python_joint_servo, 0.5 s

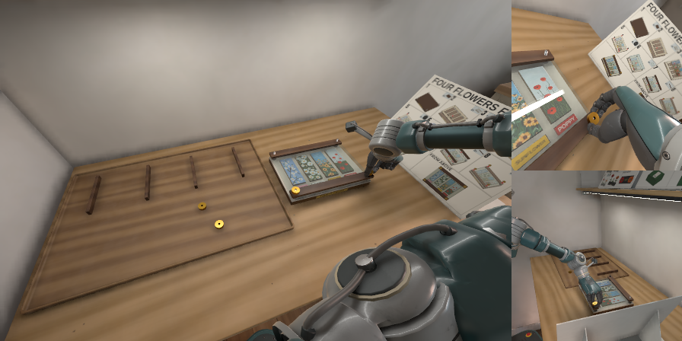R joints 40 118 -76 109 57 -54 104, 247 -644 66, 1 1 -100, 6 -100 -1, 17, tips 16 31 124, 24 64 125, 7 62 124, -10 42 56, -22 42 51. Torso joints 636. Base. Head -38 46. Camera 113 -54 558, 55 -42 -72, -61 -79 0
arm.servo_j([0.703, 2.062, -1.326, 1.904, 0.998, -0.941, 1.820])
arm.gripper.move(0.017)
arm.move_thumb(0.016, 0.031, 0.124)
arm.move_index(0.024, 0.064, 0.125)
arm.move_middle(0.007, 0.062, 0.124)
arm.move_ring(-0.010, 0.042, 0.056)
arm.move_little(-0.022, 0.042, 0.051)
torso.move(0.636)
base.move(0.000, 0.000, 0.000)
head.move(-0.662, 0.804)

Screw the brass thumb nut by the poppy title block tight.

arm.servo_j([0.712, 1.728, -1.076, 1.520, 1.339, -1.755, 2.540])
arm.gripper.move(0.003)
arm.move_thumb(0.018, 0.044, 0.120)
arm.move_index(0.023, 0.057, 0.123)
arm.move_middle(0.006, 0.057, 0.122)
arm.move_ring(-0.011, 0.042, 0.056)
